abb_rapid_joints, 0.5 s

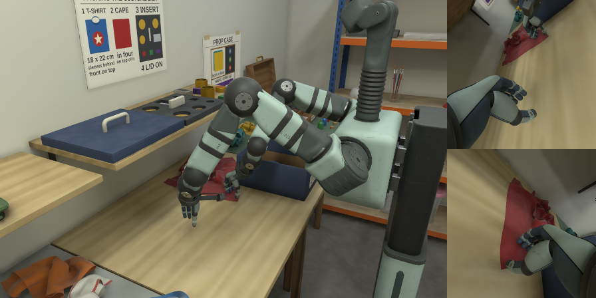R joints 113 -12 47 97 66 10 44, 490 -27 20, 0 1 -100, 88 -47 -1, 39, tips 12 14 104, 18 65 106, 3 66 105, -11 66 102. L joints 135 18 -19 109 -38 -10 -64, 482 258 75, 0 0 -100, -65 76 0, 32, tips 13 -17 104, 18 -62 106, 4 -62 105, -11 -62 103. Torso joints 689. Base. Camera -39 1008 693, 44 -81 -39, -88 -48 0
T_ROB_R: MoveAbsJ [112.7,-11.7,47.4,97.3,66.4,10.0,44.2], vmax, fine, tool0;
T_ROB_R: g_MoveTo 39.1;
T_ROB_R: Set_thumb [12.5,13.7,104.4];
T_ROB_R: Set_index [18.0,65.2,105.6];
T_ROB_R: Set_middle [3.4,65.7,105.3];
T_ROB_R: Set_ring [-10.5,65.9,102.0];
T_ROB_L: MoveAbsJ [135.1,17.6,-19.5,109.1,-38.1,-9.7,-63.6], vmax, fine, tool0;
T_ROB_L: g_MoveTo 31.8;
T_ROB_L: Set_thumb [12.8,-17.3,104.4];
T_ROB_L: Set_index [17.5,-61.9,105.6];
T_ROB_L: Set_middle [3.7,-61.5,105.2];
T_ROB_L: Set_ring [-10.7,-61.9,102.6];
Set_torso [688.6];
Set_base [0.0,0.0,0.0];

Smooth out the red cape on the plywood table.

T_ROB_R: MoveAbsJ [112.0,-12.1,47.0,96.8,66.1,10.4,44.3], vmax, fine, tool0;
T_ROB_R: g_MoveTo 39.0;
T_ROB_R: Set_thumb [12.4,13.9,104.4];
T_ROB_R: Set_index [18.0,65.3,105.5];
T_ROB_R: Set_middle [3.4,65.4,105.2];
T_ROB_R: Set_ring [-10.1,65.8,102.1];
T_ROB_L: g_MoveTo 32.0;
T_ROB_L: Set_thumb [12.9,-17.1,104.4];
T_ROB_L: Set_index [17.5,-61.2,105.7];
T_ROB_L: Set_middle [3.7,-61.6,105.2];
